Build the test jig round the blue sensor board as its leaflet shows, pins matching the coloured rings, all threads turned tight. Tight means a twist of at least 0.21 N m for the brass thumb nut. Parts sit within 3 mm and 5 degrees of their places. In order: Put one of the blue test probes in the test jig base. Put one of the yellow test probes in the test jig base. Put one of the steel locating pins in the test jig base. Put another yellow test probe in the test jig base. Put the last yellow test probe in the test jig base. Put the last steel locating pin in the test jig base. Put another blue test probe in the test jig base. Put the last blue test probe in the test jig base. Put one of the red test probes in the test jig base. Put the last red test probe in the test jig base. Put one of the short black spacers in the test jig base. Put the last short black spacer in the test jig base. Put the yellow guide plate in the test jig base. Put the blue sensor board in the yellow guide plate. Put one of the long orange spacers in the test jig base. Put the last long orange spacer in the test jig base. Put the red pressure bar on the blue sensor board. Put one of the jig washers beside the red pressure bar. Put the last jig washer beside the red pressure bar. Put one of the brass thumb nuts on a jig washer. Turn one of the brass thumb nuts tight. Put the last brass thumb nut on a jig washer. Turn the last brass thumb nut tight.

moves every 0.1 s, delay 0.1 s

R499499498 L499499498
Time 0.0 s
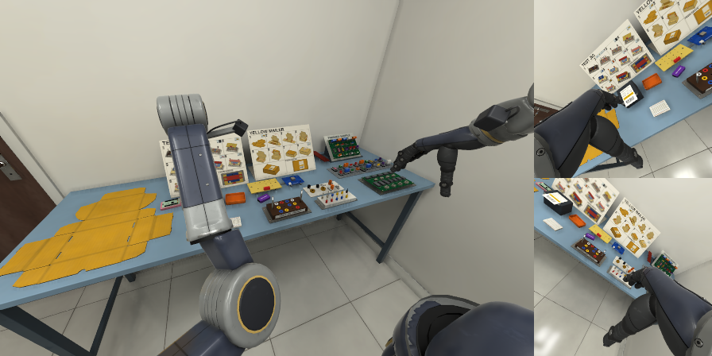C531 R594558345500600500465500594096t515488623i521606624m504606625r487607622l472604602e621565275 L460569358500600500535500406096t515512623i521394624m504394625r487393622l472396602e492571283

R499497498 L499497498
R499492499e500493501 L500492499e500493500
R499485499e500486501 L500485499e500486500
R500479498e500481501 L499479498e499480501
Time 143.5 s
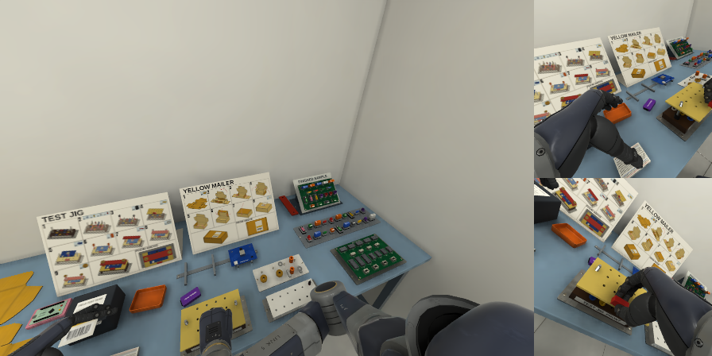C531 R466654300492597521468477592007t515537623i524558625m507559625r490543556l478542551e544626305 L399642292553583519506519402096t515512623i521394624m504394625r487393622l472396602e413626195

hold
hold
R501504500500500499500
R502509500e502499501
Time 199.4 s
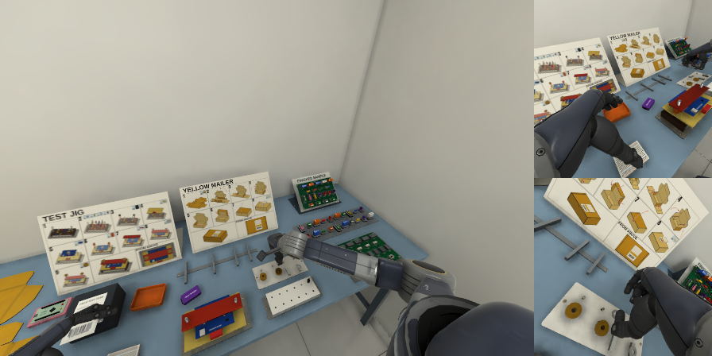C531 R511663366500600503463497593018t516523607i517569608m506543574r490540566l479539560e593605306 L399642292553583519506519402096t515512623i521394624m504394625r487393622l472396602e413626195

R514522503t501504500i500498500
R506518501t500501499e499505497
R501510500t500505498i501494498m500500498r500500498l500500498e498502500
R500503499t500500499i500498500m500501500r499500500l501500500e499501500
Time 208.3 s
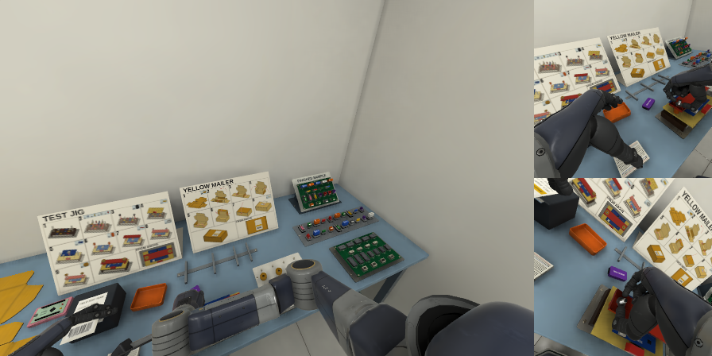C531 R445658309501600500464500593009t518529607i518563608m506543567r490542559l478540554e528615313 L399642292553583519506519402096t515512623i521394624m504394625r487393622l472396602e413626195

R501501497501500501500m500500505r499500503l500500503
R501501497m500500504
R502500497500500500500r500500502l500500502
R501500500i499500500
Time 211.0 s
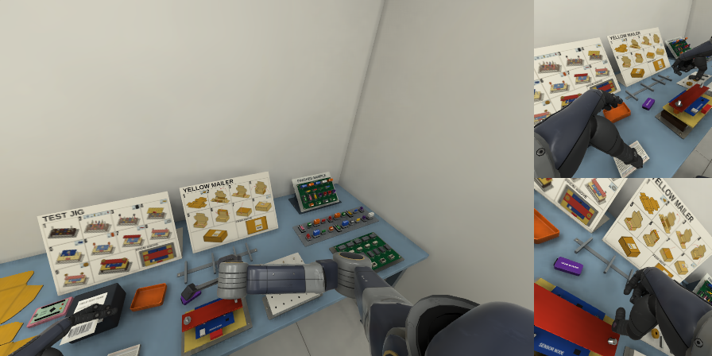C531 R472652335500600501464499593014t517526607i517568607m506544574r490540566l479539559e560612317 L399642292553583519506519402096t515512623i521394624m504394625r487393622l472396602e413626195

R544500527501500501500e544494487
R546500524t500502499i500497499m500500499r500500499l500500499e543494484
R547501522t500499500i500500501m500500501r500500501l500500501e541493481
R548502519t500502499i500498499m500500499r500500499l500500499e539491478
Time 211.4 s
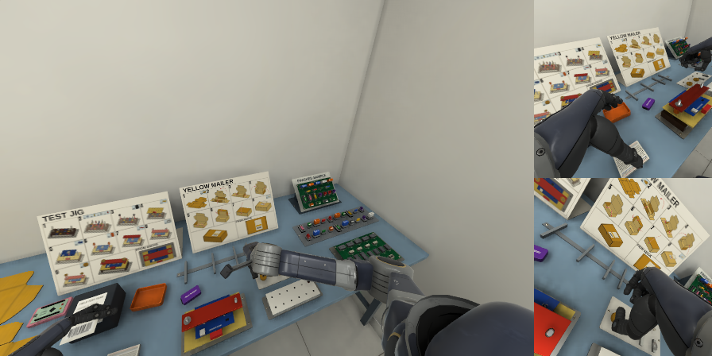C531 R491652347499600502464498593013t517527606i517567607m506544574r490540566l479539559e580610311 L399642292553583519506519402096t515512623i521394624m504394625r487393622l472396602e413626195

R549504517t500499500i500500501m500500501r500500501l500500501e537490475
R549506515t500502499i500497499m500500499r500500499l500500499e534490474
R549509513501501500500t500500501i500500501m500500501r500500501l500500501e531490472
R549513512e527490472
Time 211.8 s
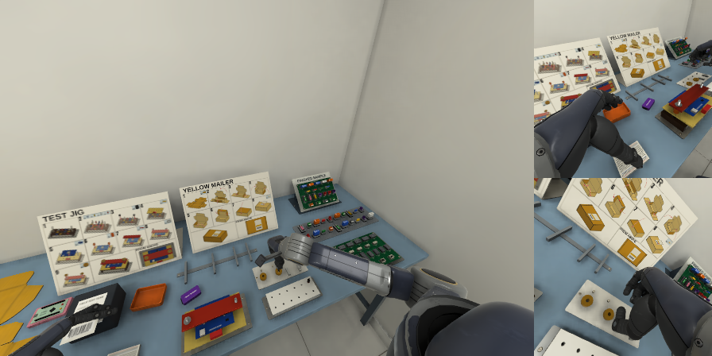C531 R512654356499600502464498593012t517528606i517566608m506544574r490540566l478539559e596606301 L399642292553583519506519402096t515512623i521394624m504394625r487393622l472396602e413626195

R546517511i500501500
R538523508
R528527505
R516525503
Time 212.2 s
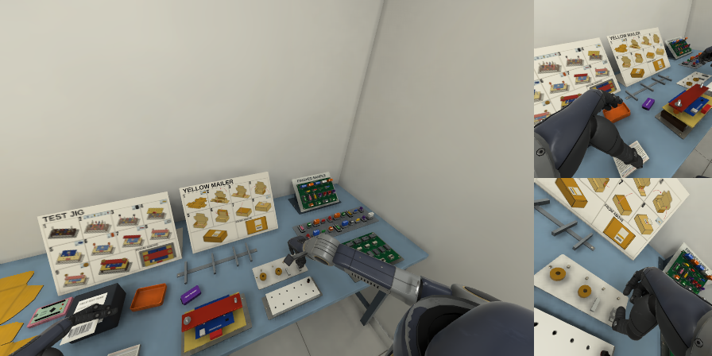C531 R532662361499600503464497593012t517528607i517566608m506544574r490540566l478539560e606603289 L399642292553583519506519402096t515512623i521394624m504394625r487393622l472396602e413626195

R506520501
R501510499
R500502499
hold
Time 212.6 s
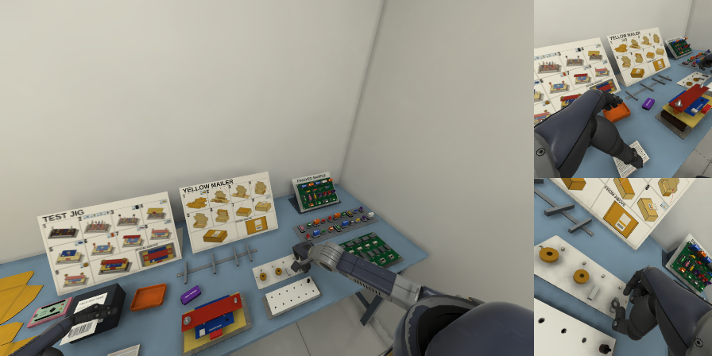C531 R536671362499600503464497593012t517528607i517566608m506544574r490540566l478539560e606606286 L399642292553583519506519402096t515512623i521394624m504394625r487393622l472396602e413626195

hold
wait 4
R499504499500499500500
R499509499
R500510499
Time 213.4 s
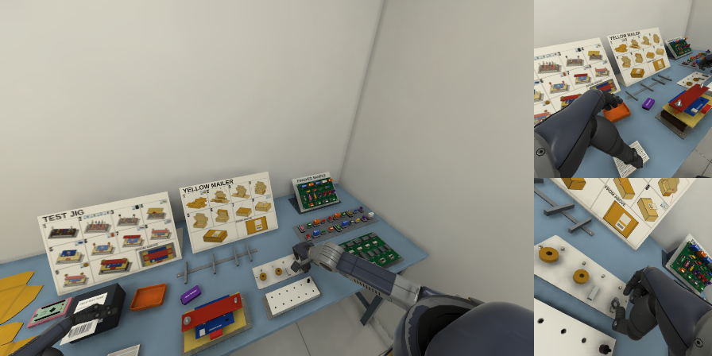C531 R536672362499600503464497593012t517528607i517566608m506544574r490540566l478539560e606606286 L399642292553583519506519402096t515512623i521394624m504394625r487393622l472396602e413626195

R500508499
R500507499
R500507499
hold
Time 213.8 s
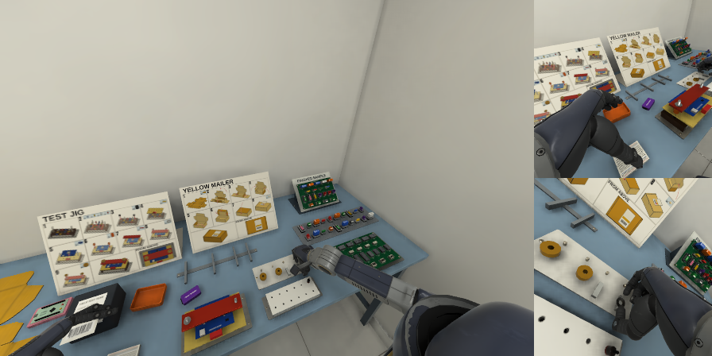C531 R536676362499600503464497593012t517528607i517566608m506544574r490540566l478539560e604608286 L399642292553583519506519402096t515512623i521394624m504394625r487393622l472396602e413626195

hold
Rt500504500i500496500
Rt500505500i500495500
hold
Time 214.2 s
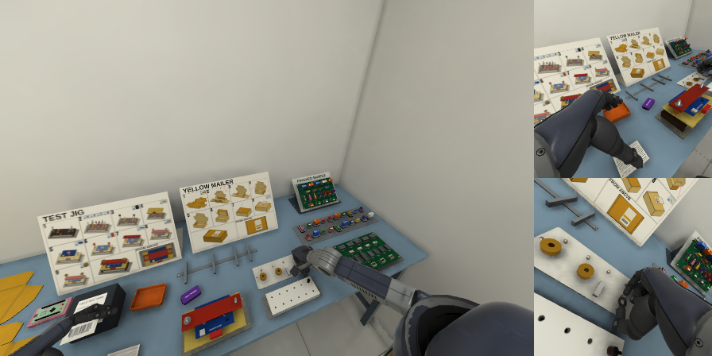C531 R536677362499600503464497593011t517529607i517566608m506544574r490540566l478539560e604608286 L399642292553583519506519402096t515512623i521394624m504394625r487393622l472396602e413626195

Ri500495500
Rt500498500i500499500
Rt501499498i501497498m500500499r500500499l501500499
Rt501501498i501497498m500500497r500500497l501500497
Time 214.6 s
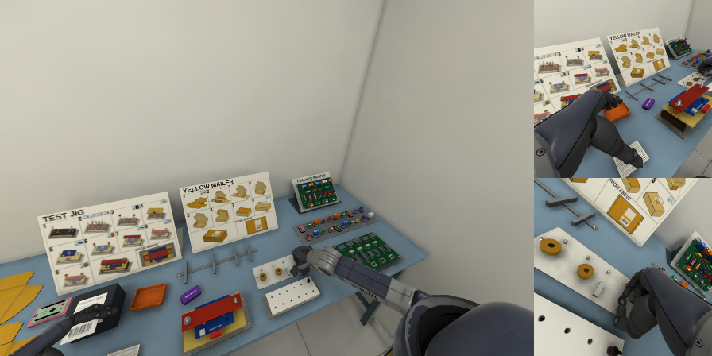C531 R536677362499600503464497593006t517531607i518562608m506544574r490540566l478539560e604608286 L399642292553583519506519402096t515512623i521394624m504394625r487393622l472396602e413626195

Rt501504498i501496498
Rt500504499m500500497r500500497l501500497
Rm500500497r500500497l501500497
Rm500500497r500500497
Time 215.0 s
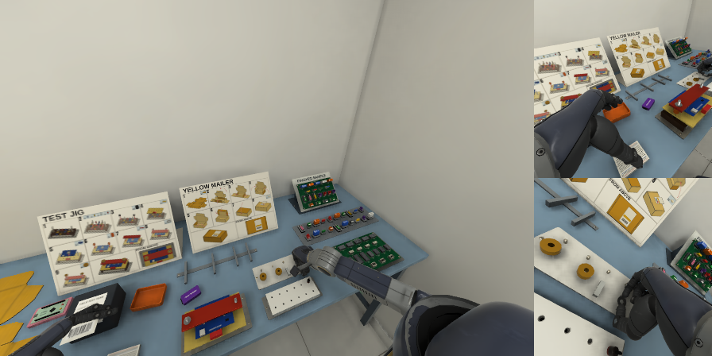C531 R536677362499600503464497593006t518531606i518561608m506544571r490540563l479539557e604608286 L399642292553583519506519402096t515512623i521394624m504394625r487393622l472396602e413626195

Rm500500497r500500497l500500498
hold
Rm500500497r500501498l500501498
R501496499
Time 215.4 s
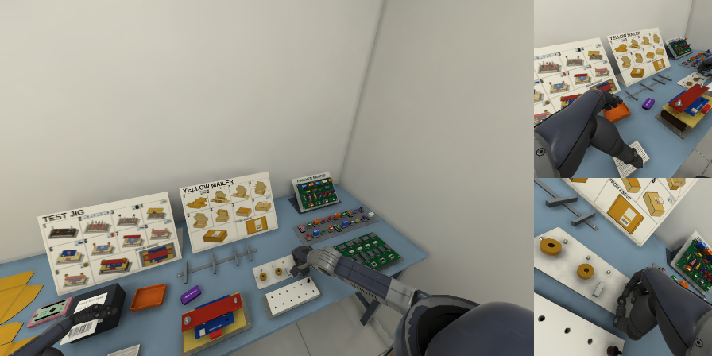C531 R536677362499600503464497593006t518531607i518561608m506544567r490540560l479539554e604608286 L399642292553583519506519402096t515512623i521394624m504394625r487393622l472396602e413626195

R501491499e504494503
R500486499m500501499r499501499l500501499e505492504
R499482498e504492504
R496474495e505490503
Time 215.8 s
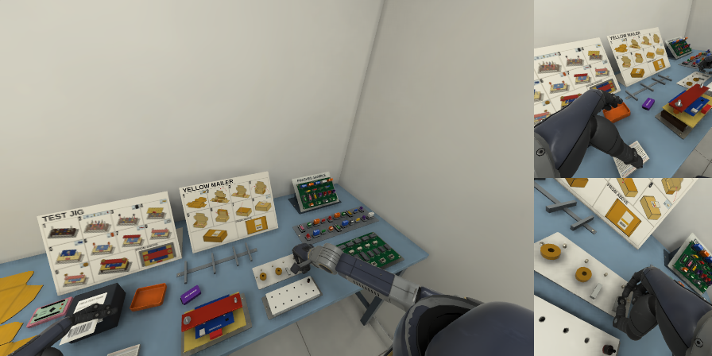C531 R536672361499600503464497593006t518531607i518561608m506544565r490541558l479541552e605606286 L399642292553583519506519402096t515512623i521394624m504394625r487393622l472396602e413626195

R492466491e505489503
R484464482e503493503
R476466473e498499505
R469474468e492506509
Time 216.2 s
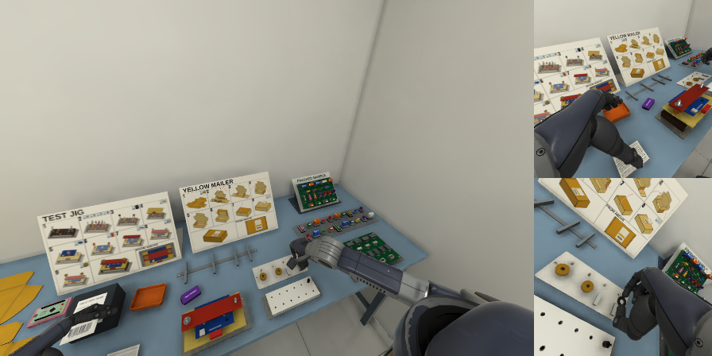C531 R530658356499600503464497593007t518531607i518561608m506545565r490541558l479541552e607602287 L399642292553583519506519402096t515512623i521394624m504394625r487393622l472396602e413626195

R464482466499500500500
R461489465
R459494466499500499500
R457498469e465520524
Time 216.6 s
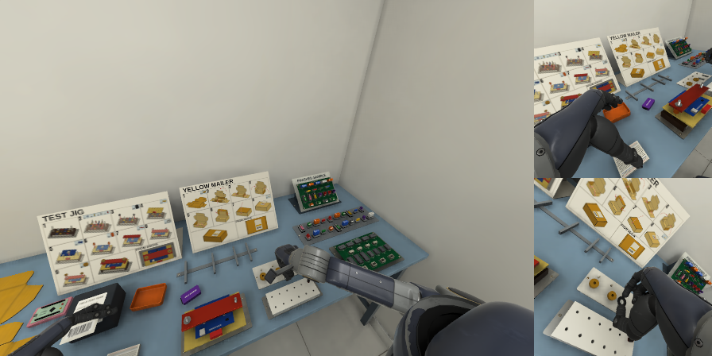C531 R514651341499600502464498593007t518531607i518561608m506545565r490541558l479541552e602607292 L399642292553583519506519402096t515512623i521394624m504394625r487393622l472396602e413626195

R455500471499500500500e459519525
R454500473499500500500e453520523
R453500476499500500500e449518521
R456500478499500500500e449513518
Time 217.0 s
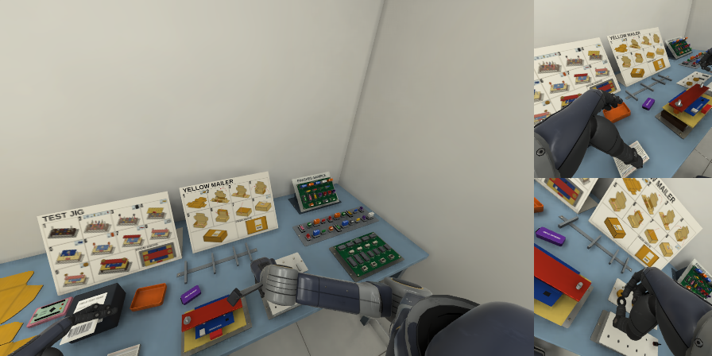C531 R494651328500600501464499593007t518531607i518561608m506545565r490541558l479541552e584616302 L399642292553583519506519402096t515512623i521394624m504394625r487393622l472396602e413626195

R461500481e455509513
R473503487
R486507493
R496505497
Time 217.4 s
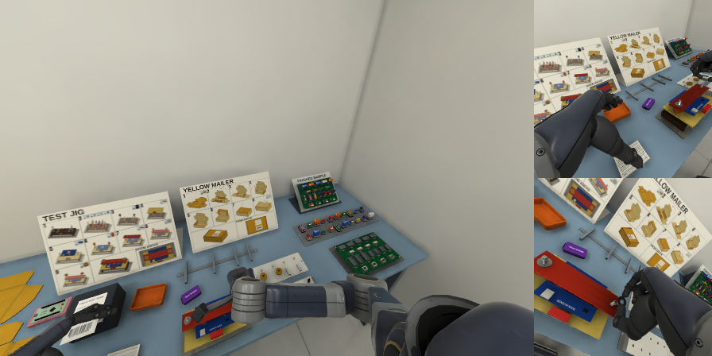C531 R479652322500600500464500593007t518531607i518561608m506545565r490541558l479541552e565621308 L399642292553583519506519402096t515512623i521394624m504394625r487393622l472396602e413626195

hold
hold
hold
R501501500501500499500
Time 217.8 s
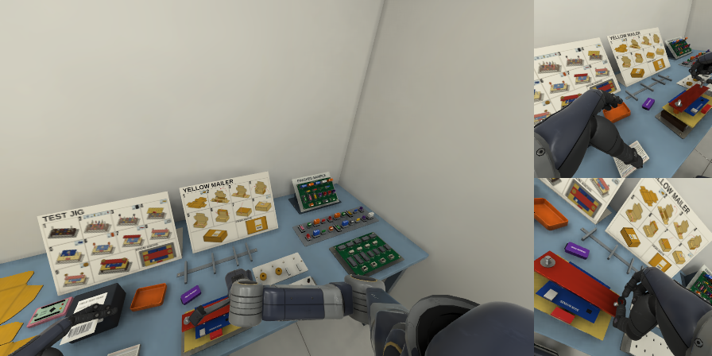C531 R478653321500600500464500593007t518531607i518561608m506545565r490541558l479541552e564622308 L399642292553583519506519402096t515512623i521394624m504394625r487393622l472396602e413626195

R501503500502500499500
R501503499
R501502499
R501501500
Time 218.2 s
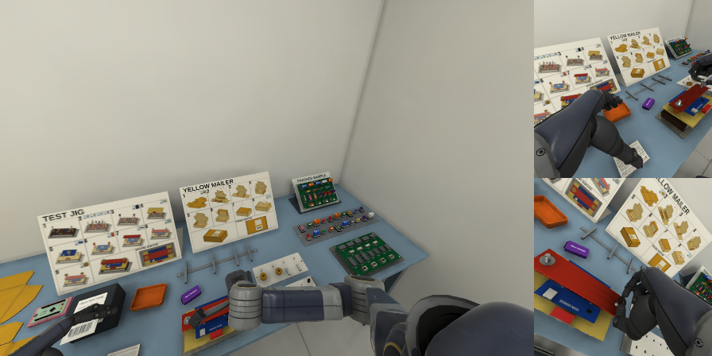C531 R479654321501600502464499593007t518531607i518561608m506545565r490541558l479541552e564622307 L399642292553583519506519402096t515512623i521394624m504394625r487393622l472396602e413626195

hold
R501500499
hold
hold
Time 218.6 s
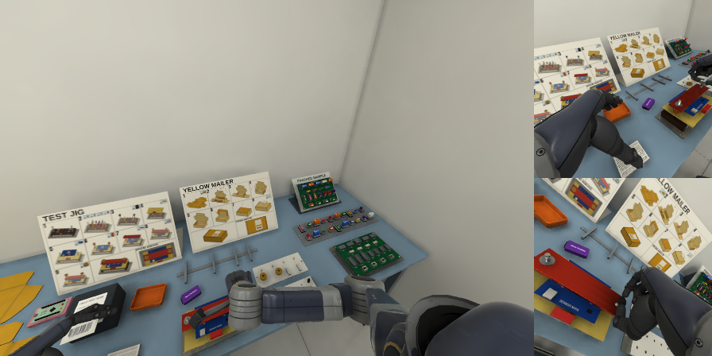C531 R478654322501600502464499593007t518531607i518561608m506545565r490541558l479541552e564622307 L399642292553583519506519402096t515512623i521394624m504394625r487393622l472396602e413626195

hold
hold
R502500499
hold
hold
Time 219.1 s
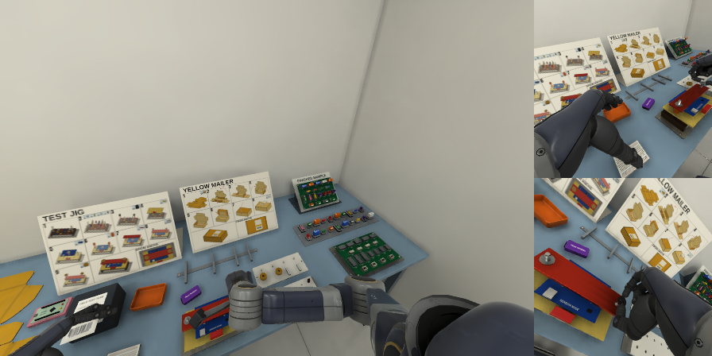C531 R479654321501600502464499593007t518531607i518561608m506545565r490541558l479541552e564622307 L399642292553583519506519402096t515512623i521394624m504394625r487393622l472396602e413626195

hold
R501502500
R501505500
R501508499499500500500
R501509499t499502498i500497499r500501500
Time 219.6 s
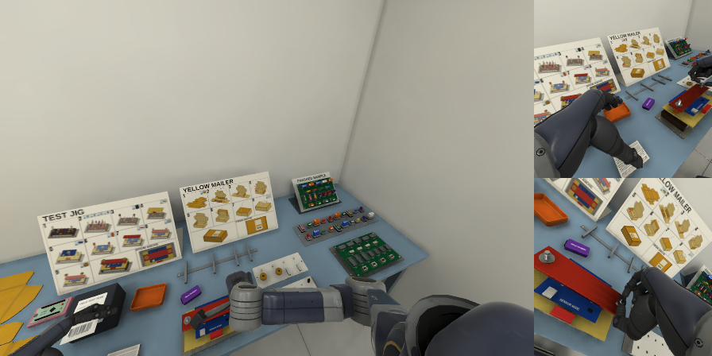C531 R479656321501600501464499593007t518531607i518561608m506545565r490541558l479541552e564622307 L399642292553583519506519402096t515512623i521394624m504394625r487393622l472396602e413626195

R501506500499500501500t500501500i500499500
R501502500t500499500i500501500r500499500
R501501499r500499500
R501501498
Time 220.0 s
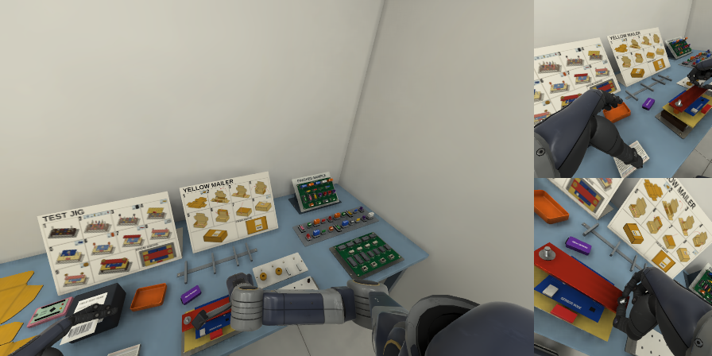C531 R479658321500600500464500593007t518531607i518562608m506545565r490541558l479541552e565623306 L399642292553583519506519402096t515512623i521394624m504394625r487393622l472396602e413626195

R501500497i500501500m500499504r500500502l500499502
Rm500499505
R500500501m500499505
R499500504r500500502l500500502
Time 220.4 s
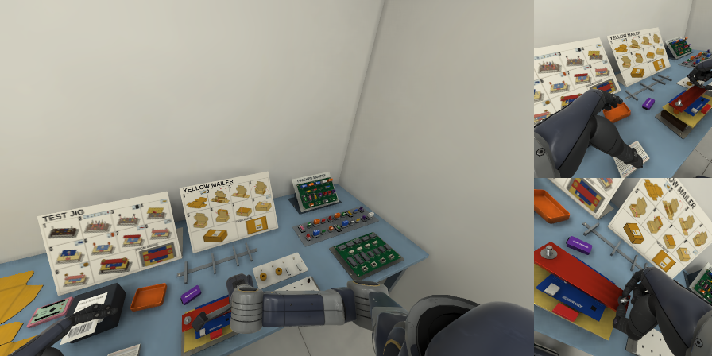C531 R479659321500600500464500593008t518530607i518563608m506544569r490541560l478540554e565623305 L399642292553583519506519402096t515512623i521394624m504394625r487393622l472396602e413626195

R500500502m500500501
R502499499t500497500i499504500r500500502
Rt500496500r500500502l501500501
R501500499t500497500m500500501r500500502l501500502
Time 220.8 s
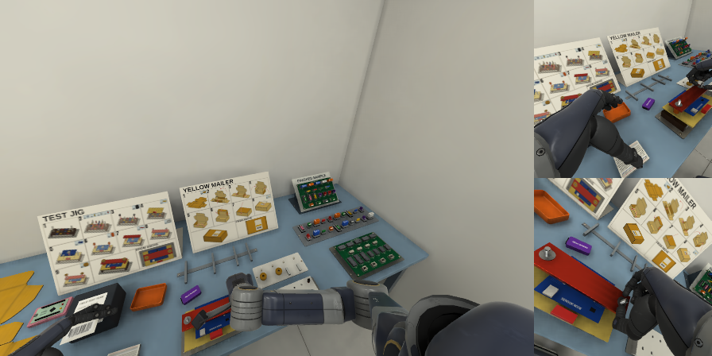C531 R478659322500600500464500593010t518529607i518565608m506543570r490541562l478540556e565623305 L399642292553583519506519402096t515512623i521394624m504394625r487393622l472396602e413626195

Rm500500502r500500502
Rm500500503r500500502l500500502
Rt500501500
hold
Rl500499501
hold
R501498499t500499500i500501501
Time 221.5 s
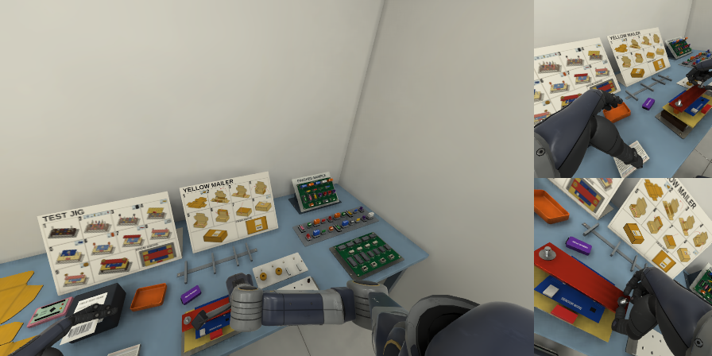C531 R478659322500600500464500593013t518527607i517567607m506543573r490541565l478539559e565623305 L399642292553583519506519402096t515512623i521394624m504394625r487393622l472396602e413626195

R501491499e498496506
R501482500i500501500r500500501
R503475503l501500500
R506472506m500500501
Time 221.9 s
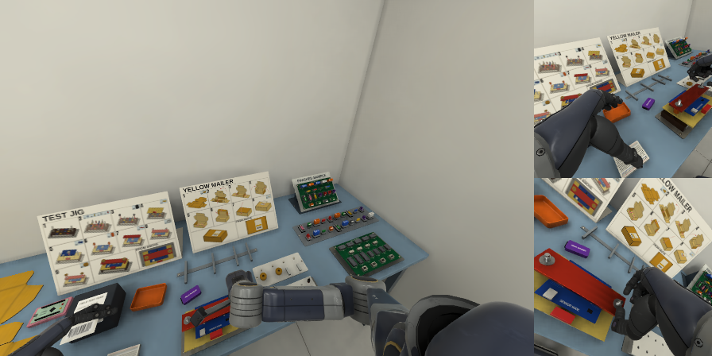C531 R479653322500600500464500593014t518527607i517568608m506543573r490541565l478539559e564622307 L399642292553583519506519402096t515512623i521394624m504394625r487393622l472396602e413626195

R511476512
R514482517
R513490517
R510495512
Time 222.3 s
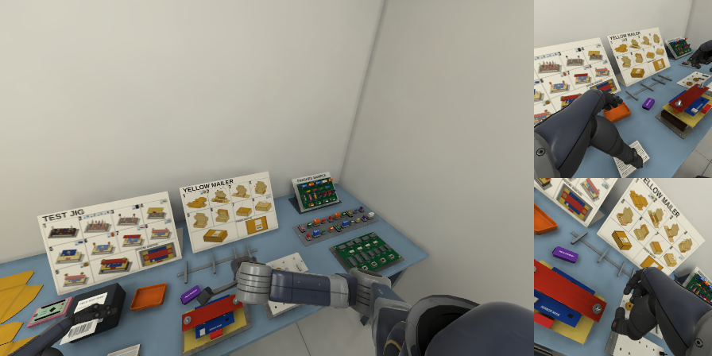C531 R483644328500600500464500593014t518526607i517568608m506543574r490541566l479539559e566619310 L399642292553583519506519402096t515512623i521394624m504394625r487393622l472396602e413626195

Re506495502
R502499501
hold
hold
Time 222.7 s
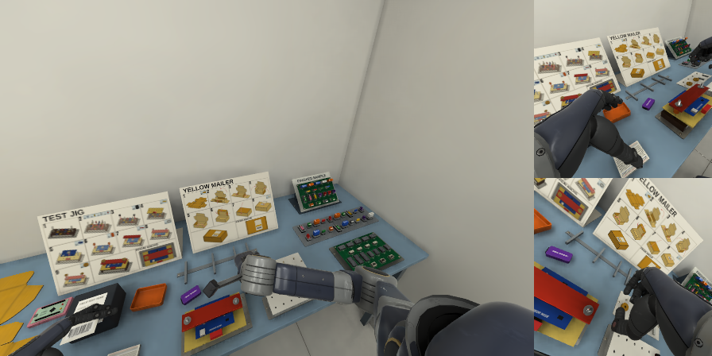C531 R485644330500600500464500593014t518526607i517568608m506543574r490541566l479539559e569617310 L399642292553583519506519402096t515512623i521394624m504394625r487393622l472396602e413626195

R501500499
Rt500498504i499503506m500500504
Rt500488513i500515515m499505522
Rt499474517i501529516m498529544
Rt500468512i506530509m499554544
Rt499474503i506520501m500551526
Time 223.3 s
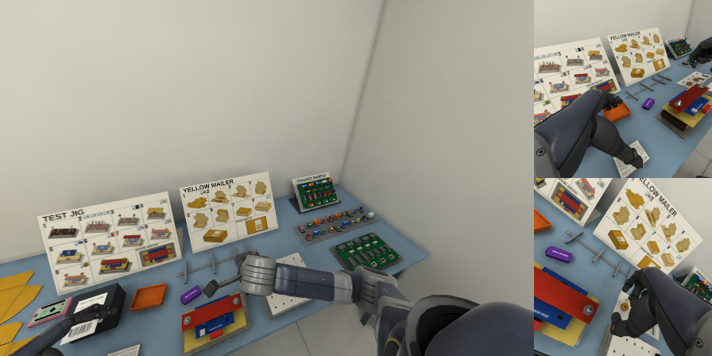C531 R485644330500600500464500593038t518514620i517585623m505549600r490541566l479539559e569617310 L399642292553583519506519402096t515512623i521394624m504394625r487393622l472396602e413626195

Rt498486499i505509499m502536506
hold
hold
Rm501503500
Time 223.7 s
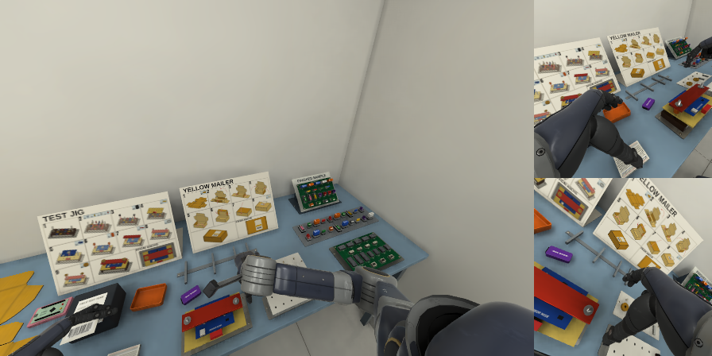C531 R485644330500600500464500593096t516488623i523606624m506604625r490541566l479539559e569617310 L399642292553583519506519402096t515512623i521394624m504394625r487393622l472396602e413626195

R501499500500499500500t500501500i500499500m501500500
R505499505500497500500
R509500511500495500500t500503501i500497501m500497500
R510500511500490500500
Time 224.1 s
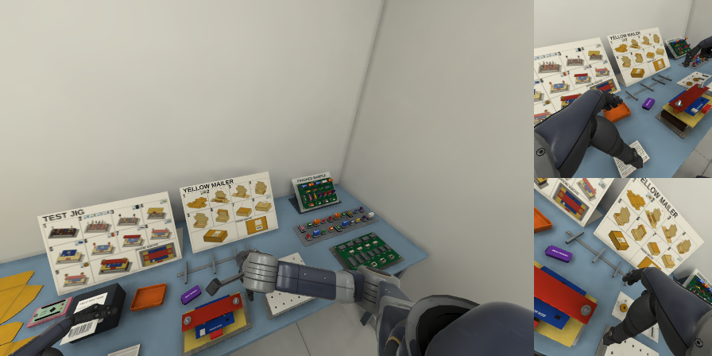C531 R486644332500600500461500592096t515489623i523605624m507605625r490541566l479539559e571617310 L399642292553583519506519402096t515512623i521394624m504394625r487393622l472396602e413626195

R509499509500485500500t500504501i500495501m500496500
R508499509500483500500t500506501m500499500
R508500510500483500500t500508502i500497501m500498501r500500498l500501498
R509500511500483500500t500501500i501500500m500499500r500500501l500500501e521486499
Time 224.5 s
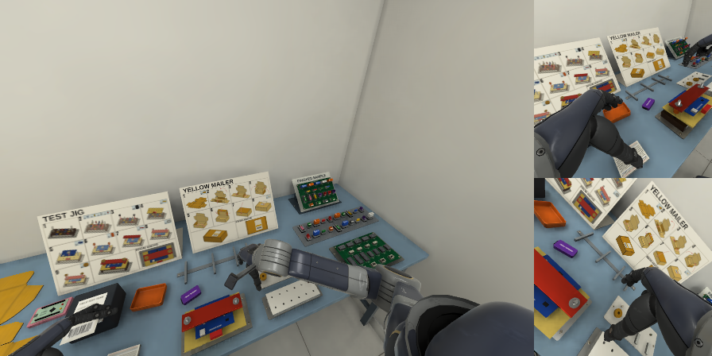C531 R489644337501600500442501581091t515495625i523600626m507602625r490541565l479539559e579614308 L399642292553583519506519402096t515512623i521394624m504394625r487393622l472396602e413626195

R510500511500483500500t500503500i500498500m500497500r500499500l500500499e520485500
R510500512500484500500t500499499r500500501l500500501e518486499
R510501512500484501500t499502500i500497500m500495500e515487499
R510504511500483501500t499502500i500496500e513488499
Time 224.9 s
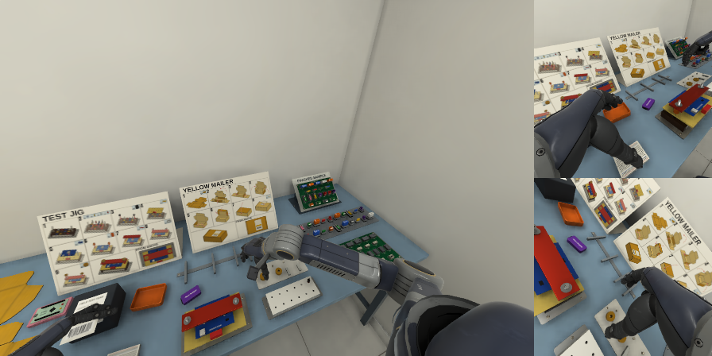C531 R493644342501600500423501564086t516497625i523598626m507599625r490540565l479539559e588608308 L399642292553583519506519402096t515512623i521394624m504394625r487393622l472396602e413626195

R509506510500483500500t500503500m500495500e510489500
R508508509500483500500i500497500m500495500e506491501
R506510508500484500500t500506500i500497500m500495500e504494501
R505510506501488500500t500502500i500497500m500495500e502497501
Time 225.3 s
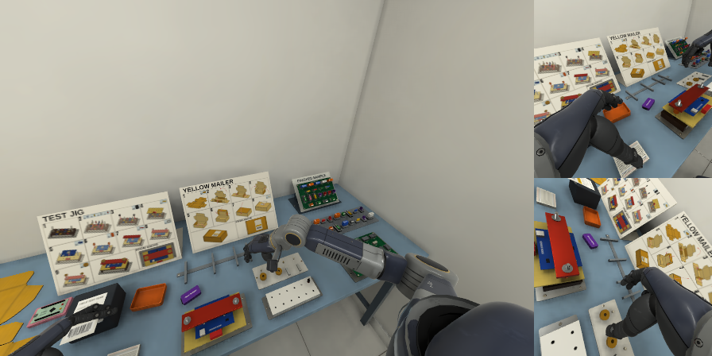C531 R496647347500600500409501542077t515500625i523593626m506593625r490541566l479539559e592603308 L399642292553583519506519402096t515512623i521394624m504394625r487393622l472396602e413626195

R504510504501492501500t500506500i500493500m500495500
R504511503t500502500i500497500m500495500
R504512502500499500500t500506500i500494500m500495500
R503512502t500507500i500497500m500495500
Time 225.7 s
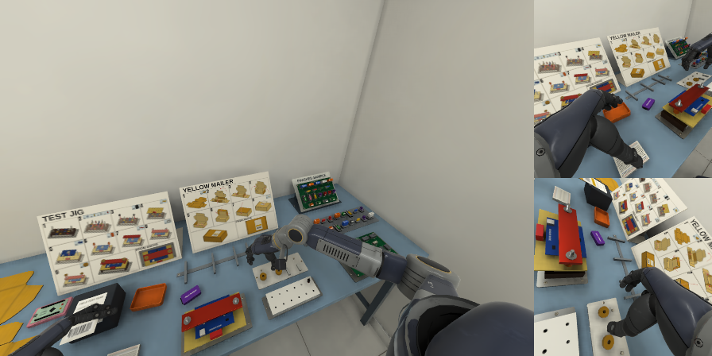C531 R498652349500600500405500532066t515506625i523587626m506587625r490541566l479539559e593603307 L399642292553583519506519402096t515512623i521394624m504394625r487393622l472396602e413626195

R502513502t500509500i500493500m500495500
R502515502i500497500m500495500
R502515501t500504500i500496500m500495500
R502516501i500495500m500495500
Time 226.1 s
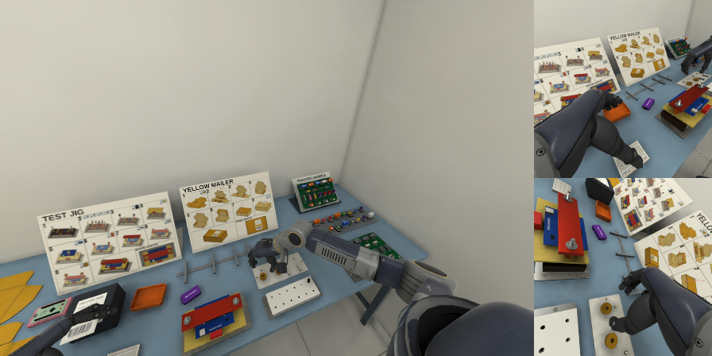C531 R499658350500600500405500532052t515514625i523582626m506580626r490541566l479539559e592605306 L399642292553583519506519402096t515512623i521394624m504394625r487393622l472396602e413626195

R501517500t500503500m500495500
R501516499t500504500i500495500m500495500e497504499
R501515499i500496500
R500509500t500503499i500497499m500498499
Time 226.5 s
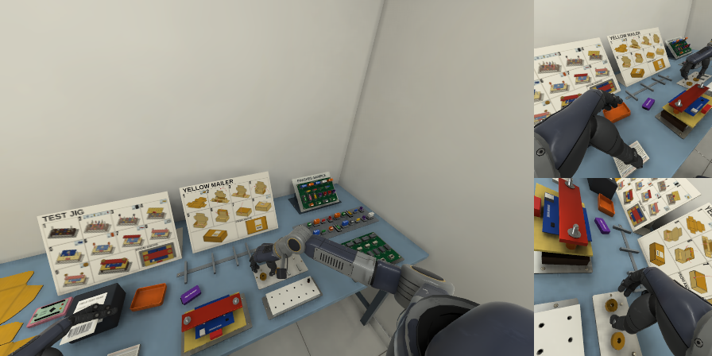C531 R499666351500600500405500532042t515518625i523576626m506574626r490541566l479539559e591608304 L399642292553583519506519402096t515512623i521394624m504394625r487393622l472396602e413626195

Rt500508498i500495499m500496499r500500497l500500498
Rt500501500i500499500m500501500r500500501l500500501
Rm500501500r500500501l500500501
R501499499
Rt500499500
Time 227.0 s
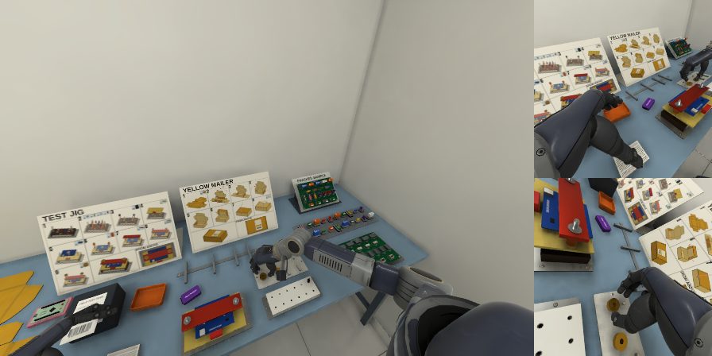C531 R499667351500600500405500532037t515520625i523573626m506573625r490541566l478539560e590609304 L399642292553583519506519402096t515512623i521394624m504394625r487393622l472396602e413626195

R501503499
R500510499
R500514499t500506500i500494500m500496501
R501514499
R501509499i500494500m500495500
